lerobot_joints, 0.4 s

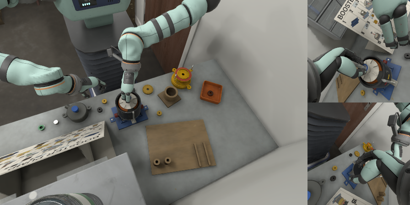R joints 92 69 -91 110 142 -56 -47, 428 -132 171, 0 0 -100, -22 98 0, 40, tips 13 13 104, 20 65 105, 5 66 105. L joints 99 41 -89 109 74 -72 97, 488 -19 175, 0 0 -100, -90 44 0, 12, tips 13 -25 104, 19 -49 104, 5 -51 104. Torso joints 229. Base. Camera 803 -100 760, -38 25 -89, 40 91 8
{"right_j1.pos": 91.7, "right_j2.pos": 68.8, "right_j3.pos": -90.6, "right_j4.pos": 109.5, "right_j5.pos": 142.2, "right_j6.pos": -56.1, "right_j7.pos": -46.7, "right_grip.pos": 50, "right_thumb_x.pos": 12.8, "right_thumb_y.pos": 13.0, "right_thumb_z.pos": 104.0, "right_index_x.pos": 19.9, "right_index_y.pos": 65.4, "right_index_z.pos": 104.8, "right_middle_x.pos": 5.1, "right_middle_y.pos": 65.8, "right_middle_z.pos": 104.9, "left_j1.pos": 98.7, "left_j2.pos": 40.6, "left_j3.pos": -88.8, "left_j4.pos": 109.5, "left_j5.pos": 74.0, "left_j6.pos": -71.6, "left_j7.pos": 97.1, "left_grip.pos": 15, "left_thumb_x.pos": 12.9, "left_thumb_y.pos": -25.0, "left_thumb_z.pos": 104.2, "left_index_x.pos": 19.3, "left_index_y.pos": -49.4, "left_index_z.pos": 104.5, "left_middle_x.pos": 5.1, "left_middle_y.pos": -50.6, "left_middle_z.pos": 103.7, "t1.pos": 228.7, "forward.pos": 0.0, "left.pos": 0.0, "turn_left.pos": 0.0}

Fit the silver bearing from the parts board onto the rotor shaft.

{"right_j1.pos": 91.6, "right_j2.pos": 68.7, "right_j3.pos": -90.6, "right_j4.pos": 109.4, "right_j5.pos": 142.2, "right_j6.pos": -56.1, "right_j7.pos": -46.8, "right_grip.pos": 50, "right_thumb_x.pos": 12.9, "right_thumb_y.pos": 13.3, "right_thumb_z.pos": 104.0, "right_index_x.pos": 19.9, "right_index_y.pos": 66.1, "right_index_z.pos": 104.7, "right_middle_x.pos": 5.1, "right_middle_y.pos": 65.7, "right_middle_z.pos": 104.9, "left_j1.pos": 99.0, "left_j2.pos": 40.8, "left_j3.pos": -88.6, "left_j4.pos": 109.4, "left_j5.pos": 74.6, "left_j6.pos": -71.6, "left_j7.pos": 96.7, "left_grip.pos": 40, "left_thumb_x.pos": 12.9, "left_thumb_y.pos": -17.3, "left_thumb_z.pos": 104.1, "left_index_x.pos": 19.5, "left_index_y.pos": -62.1, "left_index_z.pos": 105.5, "left_middle_x.pos": 5.1, "left_middle_y.pos": -60.9, "left_middle_z.pos": 104.8, "t1.pos": 228.9, "forward.pos": 0.0, "left.pos": 0.0, "turn_left.pos": 0.0}
